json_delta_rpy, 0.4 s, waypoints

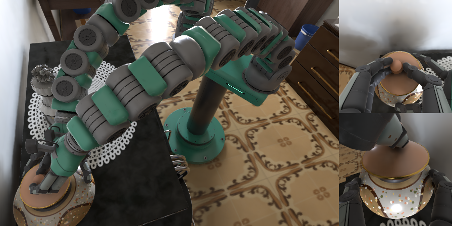R 925 -65 136, 70 48 -53, 57 -82 0, 126, tips 0 -82 142, 12 78 144, -12 85 140. L 954 -43 219, 64 -31 -70, -55 -82 -14, 18, tips 0 23 145, 12 -14 146, -12 -12 148. Camera 916 238 717, -52 -29 -81, -62 78 11

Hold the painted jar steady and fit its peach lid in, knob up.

{"right": {"position": {"x": 0.2, "y": 0.0, "z": -1.4}, "rotation": {"roll": 0.1, "pitch": 0.1, "yaw": 0.0}, "thumb": {"thumb_x": 0.0, "thumb_y": 6.3, "thumb_z": 2.9}, "index": {"index_x": 0.0, "index_y": -1.5, "index_z": 0.6}, "middle": {"middle_x": 0.0, "middle_y": -9.3, "middle_z": 4.5}}, "left": {"position": {"x": 2.2, "y": 4.1, "z": -9.2}, "rotation": {"roll": 2.4, "pitch": -2.7, "yaw": -0.1}, "grip": 0.03, "thumb": {"thumb_x": 0.0, "thumb_y": -13.0, "thumb_z": -4.2}, "index": {"index_x": 0.0, "index_y": 9.5, "index_z": -3.5}, "middle": {"middle_x": 0.0, "middle_y": 12.4, "middle_z": -5.0}}}
